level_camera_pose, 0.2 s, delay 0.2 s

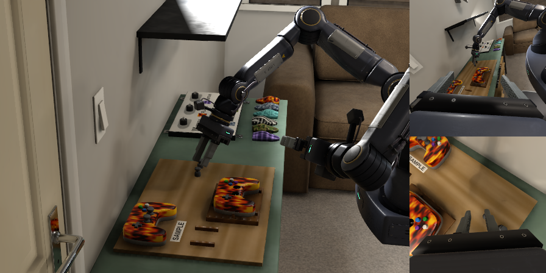R -2 807 1716, -41 87 -28, -55 0 83, 31. L 229 568 1265, -30 26 92, 90 40 18, 110. Base. Camera 1700, 0 39 92, 100 -1 0
R499702679459587472445500583031 L557642566470526592590540518110 B500500500

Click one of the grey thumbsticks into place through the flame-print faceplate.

R497703684455586476454500589031 L557642566470527592590540518110
